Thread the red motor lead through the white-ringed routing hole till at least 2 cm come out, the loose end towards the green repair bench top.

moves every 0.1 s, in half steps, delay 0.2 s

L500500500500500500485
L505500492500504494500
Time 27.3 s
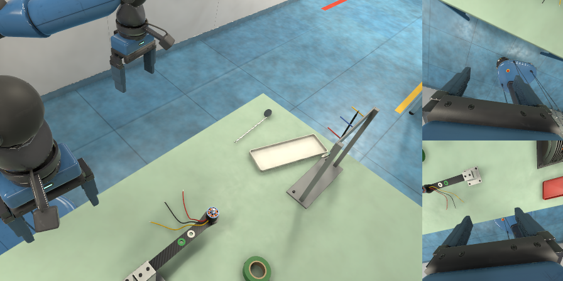C548 R459624311505600499424504436094e378581319 L471633413501600500445500417094e395600412

L511500479501508486470
L521504463499512480500
L531506450500518474470
L538510436500522472500
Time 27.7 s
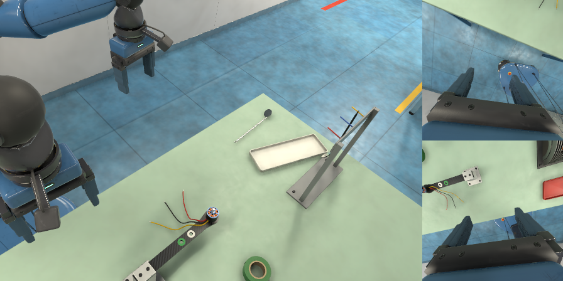C548 R459624311505600499424504436094e378581319 L474633409510599499440506420065e392600411

L547516427500524472484
L552520419499526480500
L556522414499526490484
L558524412498526494500
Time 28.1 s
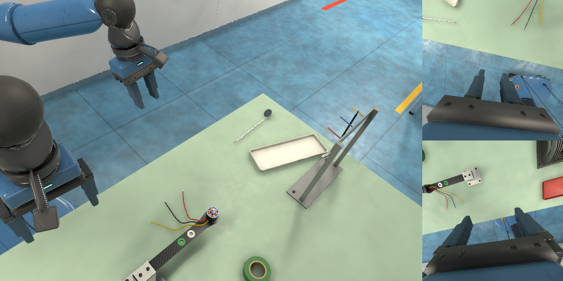C548 R459624311505600499424504436094e378581319 L485637391529596495427518434028e391600410

L558526412500526496500
L558526410502526498500
L558526412502526500500
L556526414503526508500
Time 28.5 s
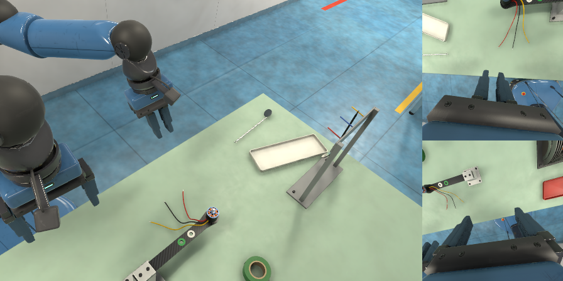C548 R459624311505600499424504436094e378581319 L497643373529595491418520447020e405598405

L556526416507526517500
L549522425509524517500
L538516440509520515500
L523508463505512510500
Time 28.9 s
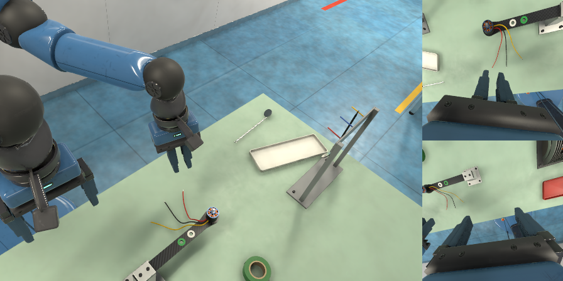C548 R459624311505600499424504436094e378581319 L508649355518598492407514465020e425589393

L507500486
hold
L498498502
L500498500500500500500
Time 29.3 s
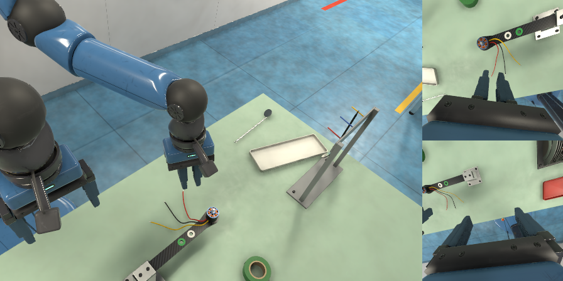C548 R459624311505600500424504436094e378581319 L511650350513599493405511470020e432585389

hold
hold
R500500500
L500502502
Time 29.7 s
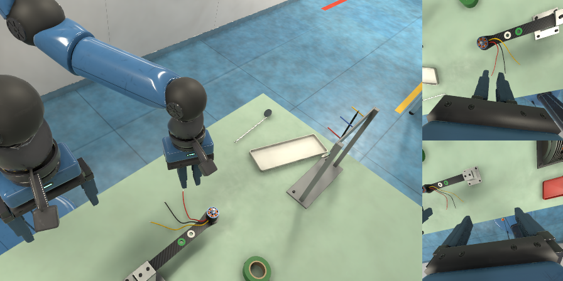C548 R459624311505600500424504436094e378581319 L511650350513599493405511470020e432584389

R498508502e500510500 L498508502e500510500
R498524500e500524500 L498522502e500526500
R500538500e500538500 L498538500e500538500
R502548500e500542500 L500550500e502540500
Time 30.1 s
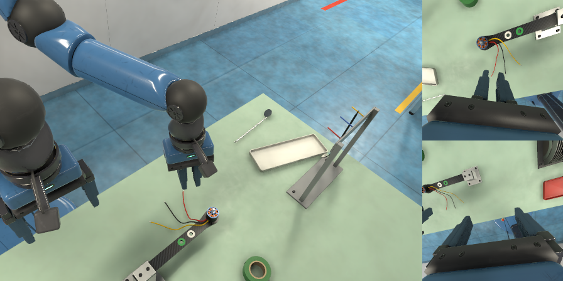C548 R459626311505600499424504436094e378584319 L511653350513599493405511470020e432587389

R502550500e498542500 L502552498e502540500
R500544500e500542500 L502542500e502540500
R498540500e500542500 L500538500e500542500
R498538500e500542500 L498538500e500542500
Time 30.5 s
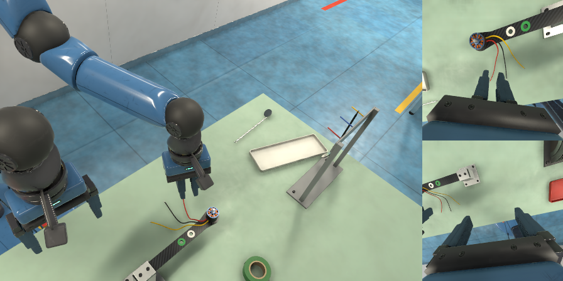C548 R459637311505600500424504436094e378593319 L512664350513599493405510470020e432596389

R498540500e500542500 L498540500e500542500
R500540500e500540500 L500540500e500542500
R500532500e502540500 L500534500e498542502
R500518500e502530500 L500518500e498534502
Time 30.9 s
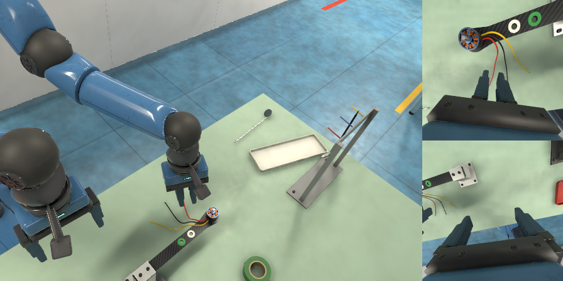C548 R459647311505600500424504436094e378602319 L511674350513599493405511470020e432605389

hold
hold
hold
hold
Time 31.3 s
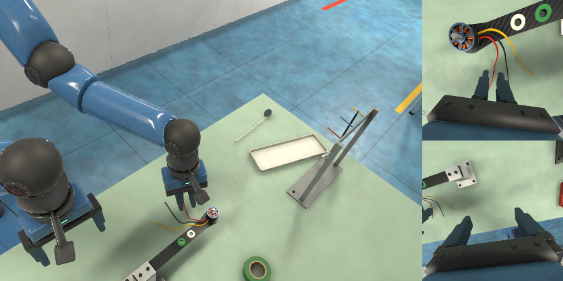C548 R459648311505600500424504436094e378606319 L512675350513599493405511470020e432609389

hold
L500512500504500506500
L500522500505500514500
L500524500507502517500
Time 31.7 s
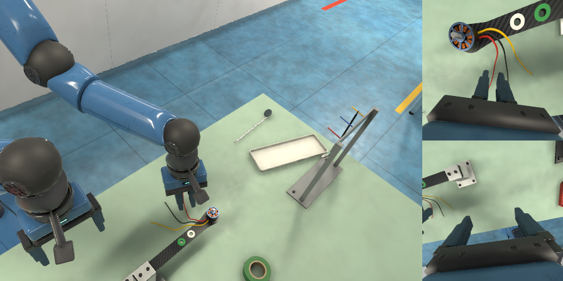C548 R459648311505600499424504436094e378606319 L511677350510599495405508471020e433608388

L500524502507502515500
L498520502503500510500
L498512500
L498506500
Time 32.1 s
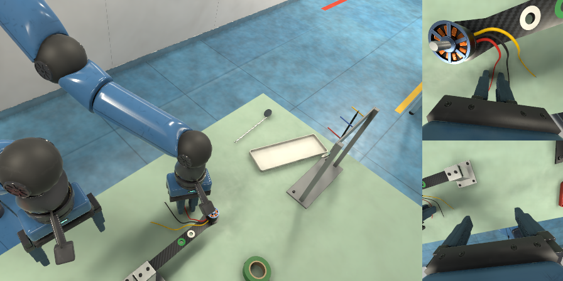C548 R459649311505600500424504436094e378606319 L511681350500600498404500471020e442601385

hold
R502500500
L498506502500500500480
hold
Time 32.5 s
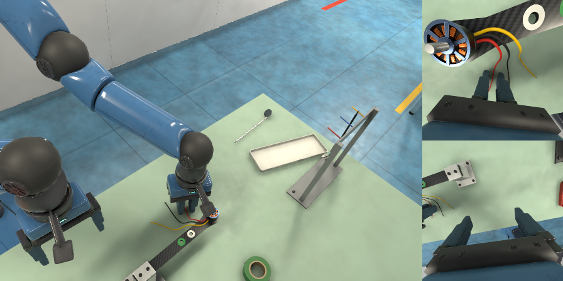C548 R459648311505600499424504436094e378606319 L511681350500600498404500471020e442600384

hold
hold
hold
hold
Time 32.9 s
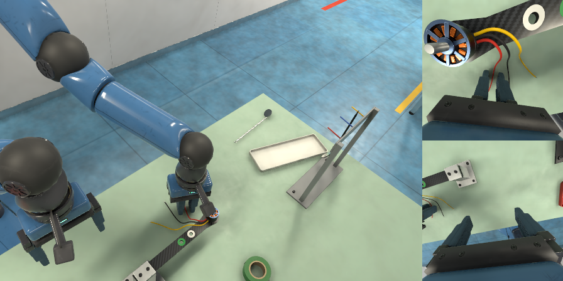C548 R459648311505600500424504436094e378606319 L511681350500600498404500471008e442601385

L500504500
L500488500496498498500
L500470498492496495500
L502456496483494491500
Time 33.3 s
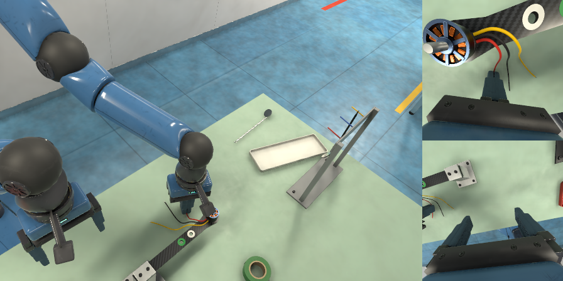C548 R459649311505600500424504436094e378606319 L511680350501600497404500471001e441602385

L503448492475490486500
L503448490471488486500
L503452486469488486500
L505456484469488484500
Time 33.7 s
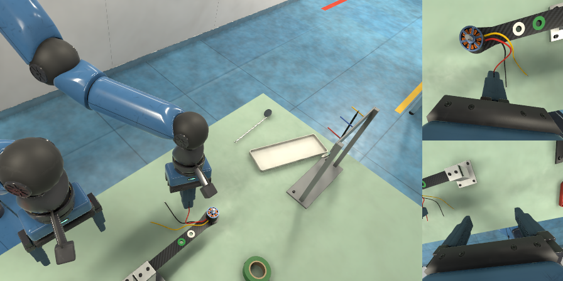C548 R459648311505600500424504436094e378606319 L512670349510598481407503464001e432610391

L505458482469488484500
L505458480469488486500
L505460478471488486500
L506464476471488486500
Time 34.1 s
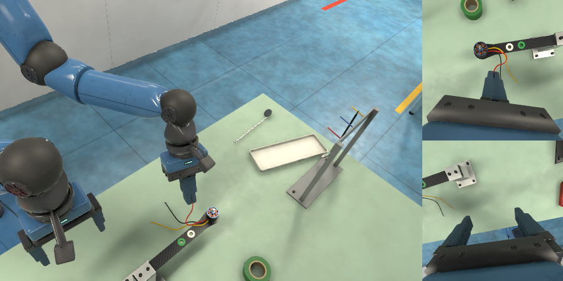C548 R459649311505600500424504436094e378606319 L513660345524589460411504454001e425615397

L506468476469488484500
R500500500 L508472476469488484500
L508474474469488486500
L506478474469488484500
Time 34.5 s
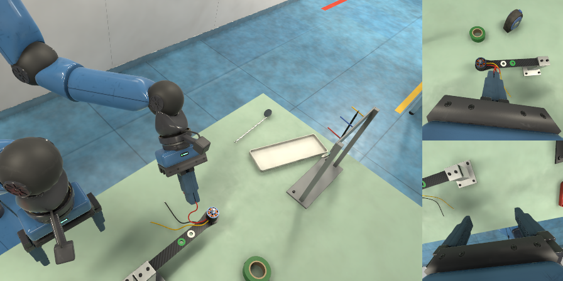C548 R459649311505600500424504436094e378606319 L515652339540572443417502445001e418619400

L506482474471488484500
L506484474471488484500
L506486472469490484500
L504492472469490486500
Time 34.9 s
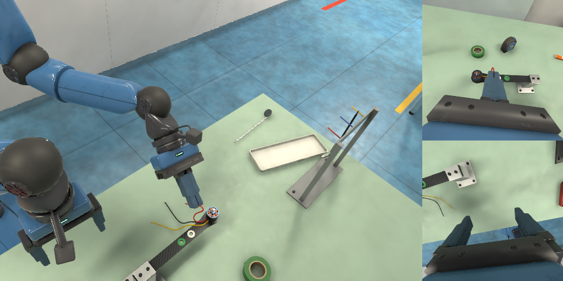C548 R459648311505600500424504436094e378606319 L516649334551555434422498438001e412621401

L506496474469488486500
L505498478473488486500
L503500482475490486500
L501502486479492489500
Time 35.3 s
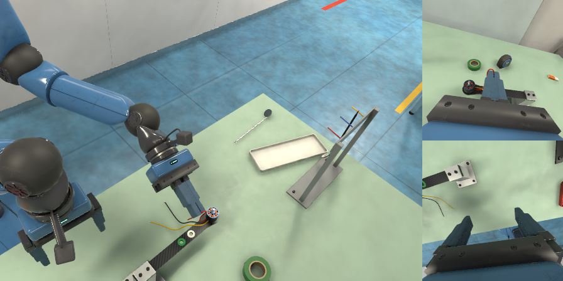C548 R459649311505600499424504436094e378606319 L517648328562533429427492433001e408622402

L503506490483492491500
L501504490486494493500
L500502494490496495500
L500502498
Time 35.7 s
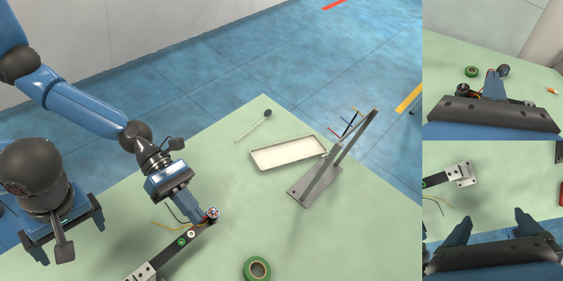C548 R459649311505600499424504436094e378606319 L518649325568518429430487430001e407622401

hold
L500498500498500500500
L500498500
hold
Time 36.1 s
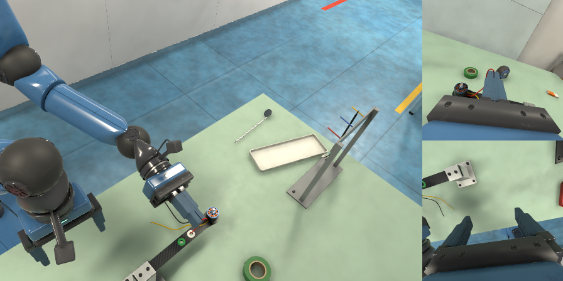C548 R459649311505600500424504436094e378606319 L518649325569516429430486430001e408622401

hold
L502500502
L504500504
L506502506
L506504506
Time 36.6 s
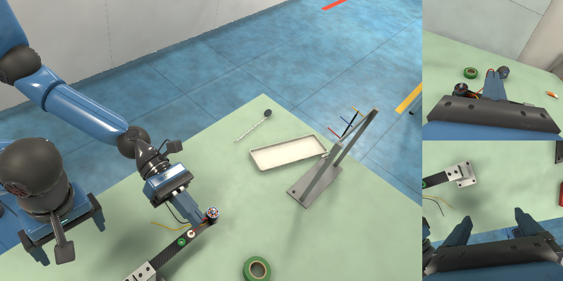C548 R459649311505600500424504436094e378606319 L518649326569516429430486430001e408622401

L502508504
L498510502
L498512500
L498514500
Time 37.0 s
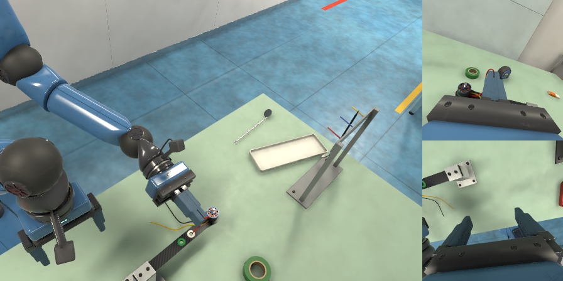C548 R459649311505600500424504436094e378606319 L519651327569516429430486430001e408622401

L494518500
L490522499
L488524497
L488524497
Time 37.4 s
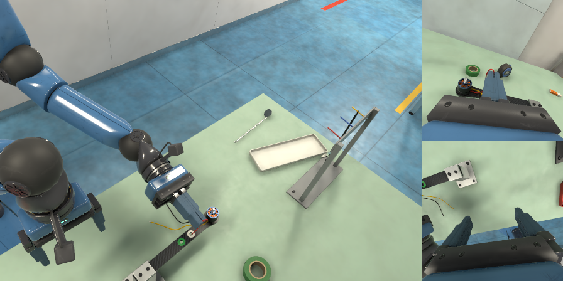C548 R459649311505600500424504436094e378606319 L518654326569516429430486430001e409622401

L492520499
L494516502
hold
L498504500
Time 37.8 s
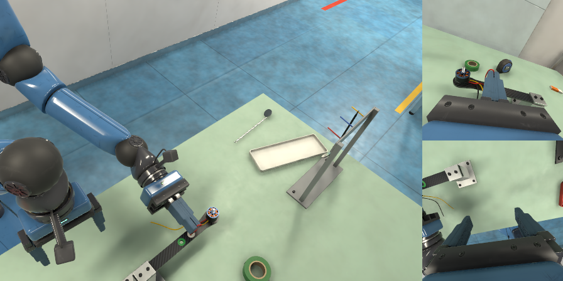C548 R459649311505600500424504436094e378606319 L516659326569516429430486430001e408622400

hold
hold
hold
L500498500500500500512
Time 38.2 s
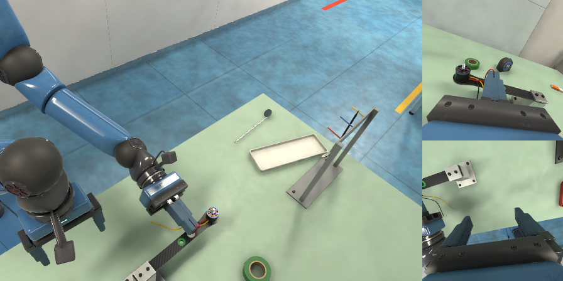C548 R459649311505600500424504436094e378606319 L516660326569516429430486430001e408622400

hold
L500500500
hold
L496496506502500500500
L487492515504500502500
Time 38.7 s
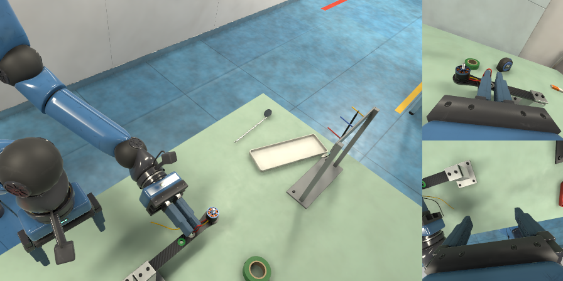C548 R459649311505600500424504436094e378606319 L516660326569516429430486430013e409622400

L476488524506500504500
L464482534506500506500
L459478539507500509527
L459476541509500509500
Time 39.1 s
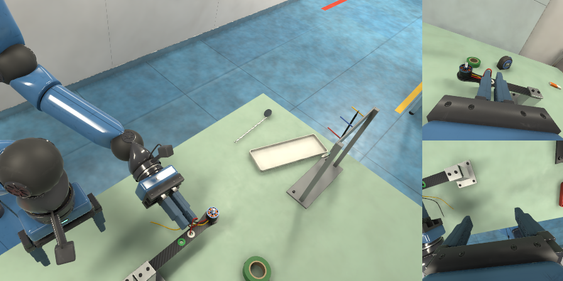C548 R459649311505600500424504436094e378606319 L511657331568521430431487429013e401624405

L461474541509500511540
L463474540509500511540
L468474534509500509540
L474478524508500507540
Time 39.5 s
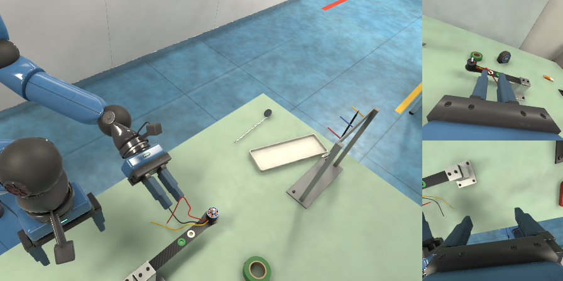C548 R459649311505600500424504436094e378606319 L501651342566532432432487428045e389625410

L485486515504500504540
L494496506502500502527
hold
hold
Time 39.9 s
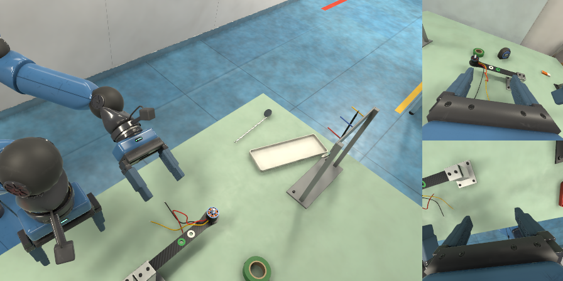C548 R459648311505600500424504436094e378606319 L498649344565536433432487428094e385625412

hold
L500498500
L500504500504500500476
L500516498514500505500
L501528492523500510460
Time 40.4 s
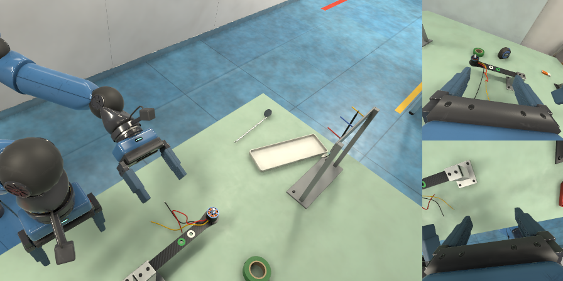C548 R459649311505600500424504436094e378606319 L498649344565537433432487427094e386625411

L503536490529500510460
L505540490533500512460
L507536488535498514461
L511532491537498513500
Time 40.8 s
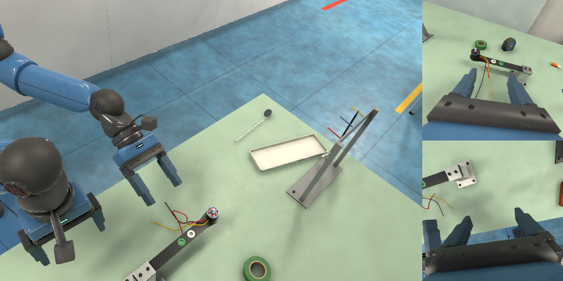C548 R459649311505600499424504436094e378606319 L499656343562552441433497426054e391625409

L513530491537500513500
L515528489529500512500
L517526487520500507500
L517524489510500505500
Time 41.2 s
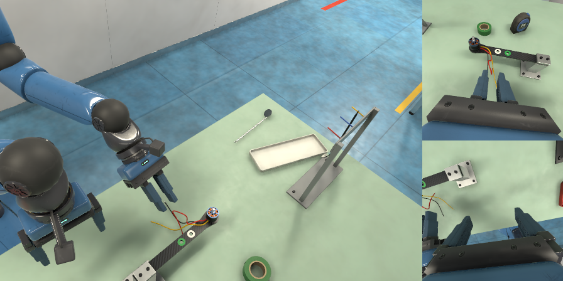C548 R459649311505600499424504436094e378606319 L502663340556572459433511427022e400624403

L513520493504500502500
L508512495
hold
L500500500
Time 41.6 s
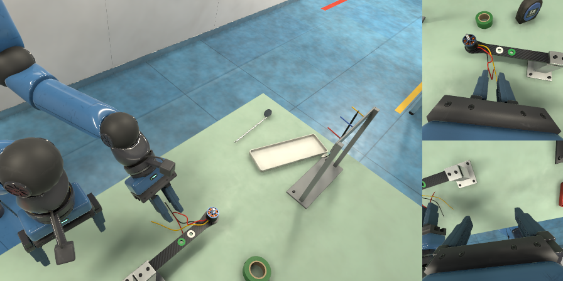C548 R459649311505600500424504436094e378606319 L505668338554576464433514427022e405623400

L500500500
hold
hold
hold
L502506498496500496500
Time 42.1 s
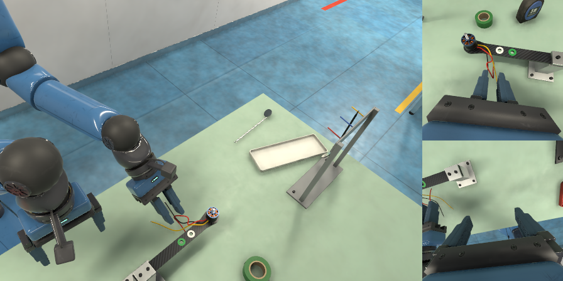C548 R459649311505600500424504436094e378606319 L505668338554576464433514427022e405622400

L504512498493500491500
L506516496491502489500
L506516494491502489500
L506514494
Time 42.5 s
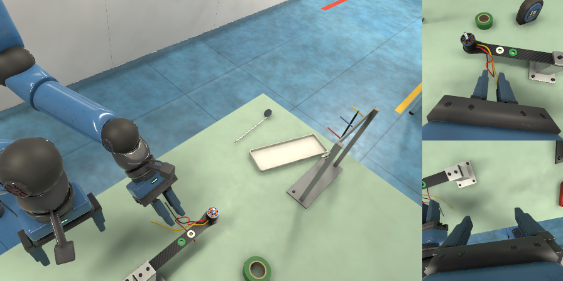C548 R459649311505600500424504436094e378606319 L506671337558570460433514427022e404623401

L506510496
hold
hold
L498498500500500500478
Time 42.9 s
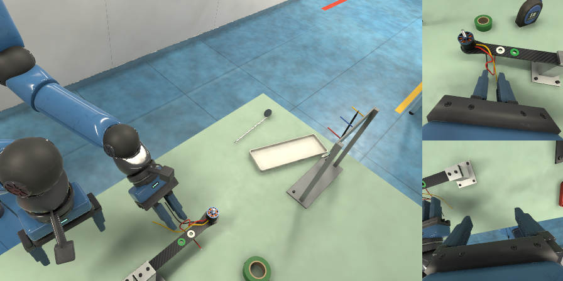C548 R459649311505600500424504436094e378606319 L508673336559569459433514427022e404623401

hold
L500500500
hold
hold
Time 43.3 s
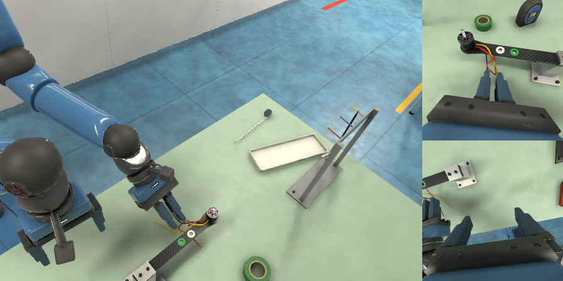C548 R459649311505600499424504436094e378606319 L507673336559569459433514427001e404623401

hold
L498498500
L496492506506500506500
L495486510511500515500
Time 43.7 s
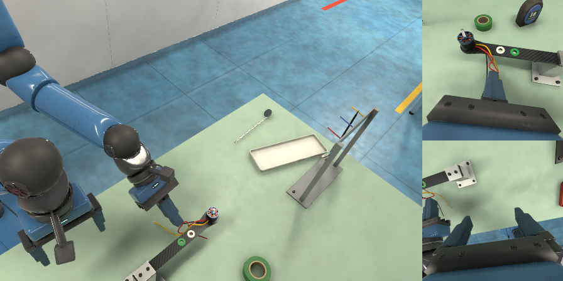C548 R459649311505600500424504436094e378606319 L507673336559570459433514427000e404623401

L497476510515500521500
L497470510518500525500
L497468508518502529500
L500466506516504531500
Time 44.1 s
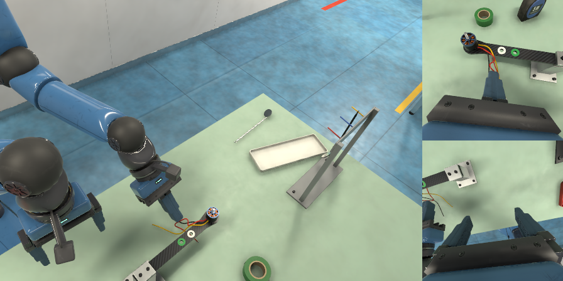C548 R459649311505600499424504436094e378606319 L506667339546583468431511429000e409621398

L502466504512506533500
L504468500510508533500
L506468498510508533500
L506470496510510533500
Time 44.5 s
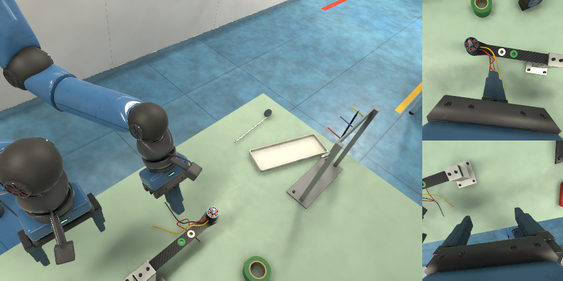C548 R459649311505600499424504436094e378606319 L507661339526593474427501432000e421616392

L506472494510510533500
L511472493508510531500
L515468487498512524500
L519468483491512517500
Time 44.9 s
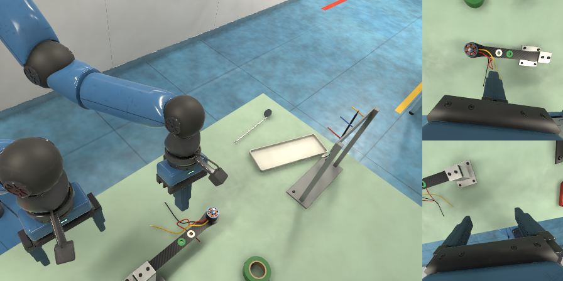C548 R459649311505600499424504436094e378606319 L509655338501598479423488438000e437605386

L521476481491508511500
L521484479
L517494481
L513500485
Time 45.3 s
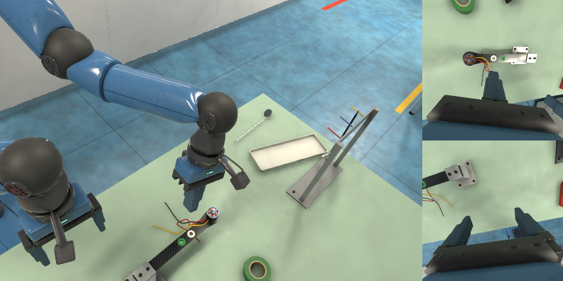C548 R459649311505600499424504436094e378606319 L514650333491596474421477443000e446596383

L509502493
L504500498
hold
hold
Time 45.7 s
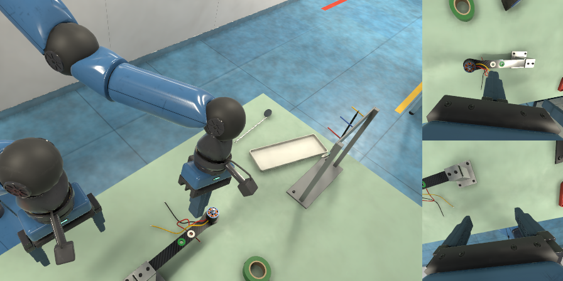C548 R459649311505600500424504436094e378606319 L515650332491596475421477443000e449593381

L500500500
hold
L500500500500502498518
L498500502498510496500
L498498504497520492500
L498498504497528490500
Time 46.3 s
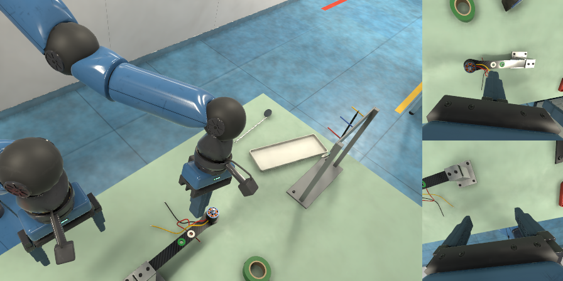C548 R459649311505600500424504436094e378606319 L515650332491596475420478444000e448593381

L496500506497532488500
L496500506497534484500
L495502508495534484500
L496502506495534484500
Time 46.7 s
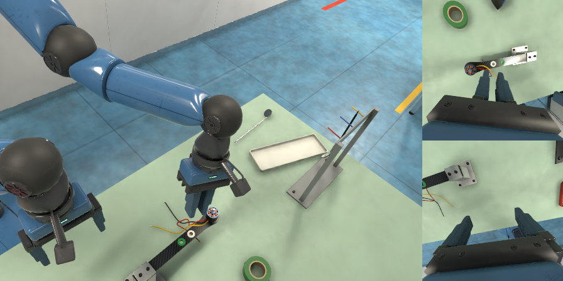C548 R459649311505600500424504436094e378606319 L515650333494596474408484464018e446597383

L495502508497534484500
L495502508497532484500
L493502508497532484500
L493504508499532482500
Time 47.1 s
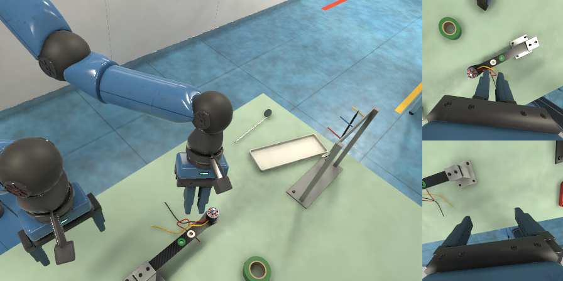C548 R459649311505600500424504436094e378606319 L514651335500596471400498493018e442601385

L493504508499532482500
L494504506499532482500
L491506507499532480500
L491506507499532480500
